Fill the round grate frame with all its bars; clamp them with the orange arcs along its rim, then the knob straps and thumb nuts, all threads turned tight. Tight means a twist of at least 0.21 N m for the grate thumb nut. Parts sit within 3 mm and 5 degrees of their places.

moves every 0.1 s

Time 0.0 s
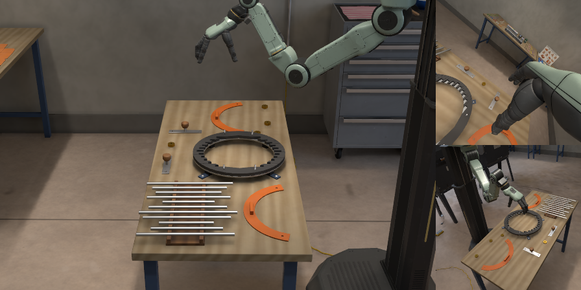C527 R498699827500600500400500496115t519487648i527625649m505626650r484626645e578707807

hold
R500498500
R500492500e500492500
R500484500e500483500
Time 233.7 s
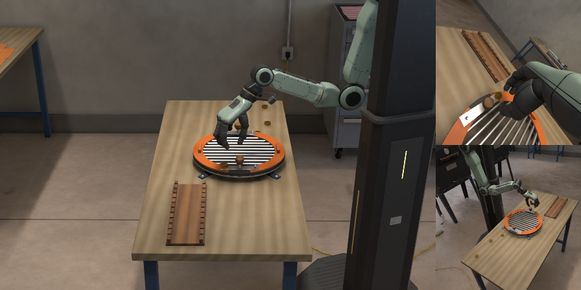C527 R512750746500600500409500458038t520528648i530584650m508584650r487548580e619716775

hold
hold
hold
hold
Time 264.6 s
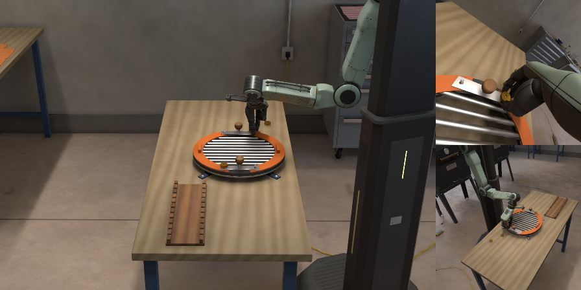C527 R534769814500600500525499597019t514537648i533577650m508573649r487551568e617716779

Ri500501500m500501500
R496500500500500501500t502500500m500501500
R497500500t502499500i499503500m500502500
Rt503495500i500506500m500506500r500499502
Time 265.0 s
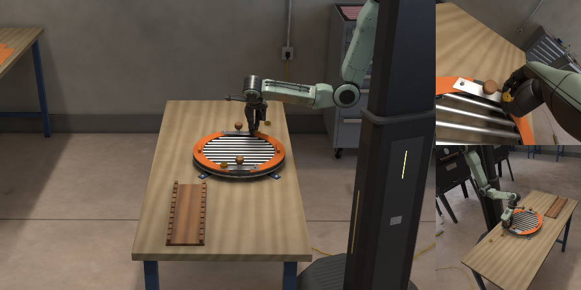C527 R534769814500600501525499597023t515535648i532578650m508576650r487551568e616716779

Rt504491500i499508500m501510500r500499506
Ri499505500m501510500r500497508
Rt502497500i499501500m500504500r500498508
Rr500499506
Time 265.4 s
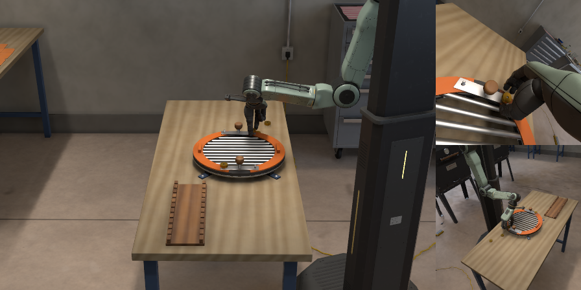C527 R533769814499600501525500597039t519527648i531584650m508586649r487548577e616716779

hold
hold
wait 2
R500490500
R501479501500499500500
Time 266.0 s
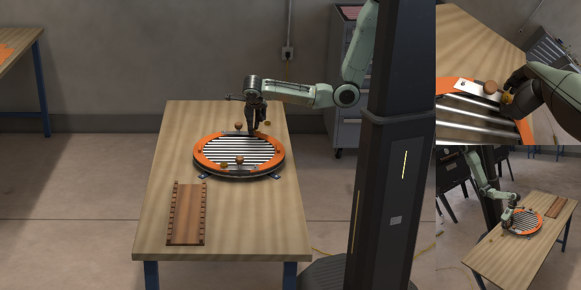C527 R534768814500600500525500597037t519528648i531584650m508585649r487548579e616716779

R502469505500494500500
R504465509500489500500
R505472513500485500500
R505484515500482499500
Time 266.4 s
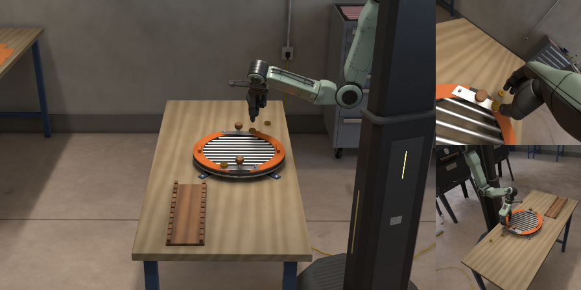C527 R535754818499600500510500600037t519528648i531584650m508585649r487548579e620717780

R505492516500481499500
R505496516500480500500
R506500515501481501500
R506502515501481501500
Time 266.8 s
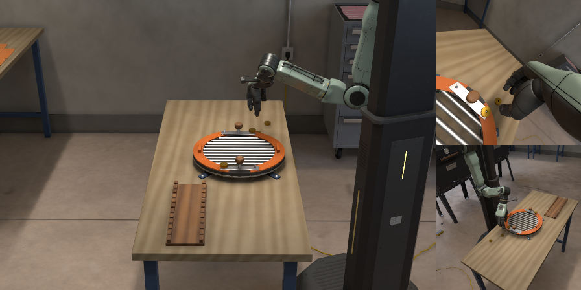C527 R537752824500600500483500599037t519528648i531584650m508585649r487548579e629718780

R505506515500481500500
R505513515500482500500
R505524514501483501500
R504533512501485501500
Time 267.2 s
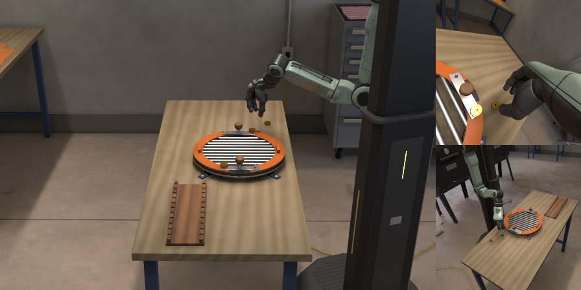C527 R539756830500600500456500590037t519528648i531584650m508585649r487548579e637718779

R503532507500491501500
R502525503500497501500
R501514500
hold
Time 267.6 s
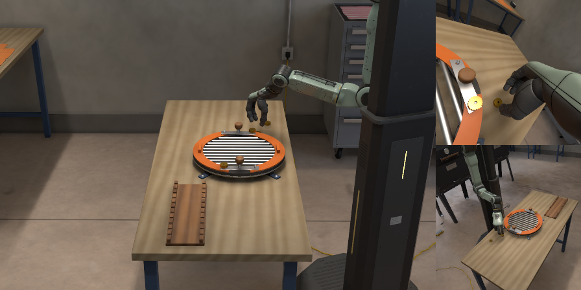C527 R540769833500600500446500584037t519528648i531584650m508585649r487548579e640718778

R500500500500500500500
R500500500
hold
hold
R500507500
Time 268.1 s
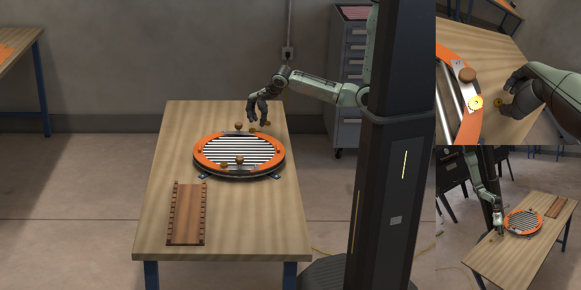C527 R540769833500600500446500584037t519528648i531584650m508585649r487548579e640718778

R500515500
R501522500
R501525500
R501521500
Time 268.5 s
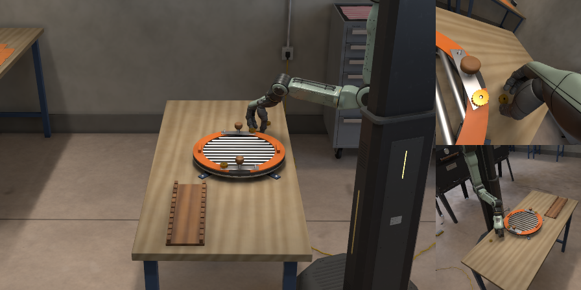C527 R540779833500600500446500584037t519528648i531584650m508585649r487548579e641718778

R500514500
R500507500
hold
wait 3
Rt500503500i500496500m500497500
